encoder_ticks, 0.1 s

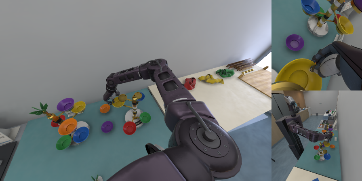R joints 82 37 -108 83 99 -49 -31, 507 -120 205, -12 -25 -96, 29 92 -28, 0, tips 13 34 104, 21 46 105, 6 42 104, -8 36 47, -18 35 43. Torso joints 782. Base. Head -36 49. Camera 115 -48 760, 53 -38 -76, -58 -81 0
2980,2469,823,2994,3175,1489,1700,0,13,34,104,21,46,105,6,42,104,-8,36,47,-18,35,43,782,0,0,2048,1644,2609

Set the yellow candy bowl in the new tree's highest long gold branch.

2980,2469,823,2995,3175,1489,1700,0,13,32,104,22,47,104,6,44,104,-9,35,47,-18,34,43,782,0,0,2048,1645,2609
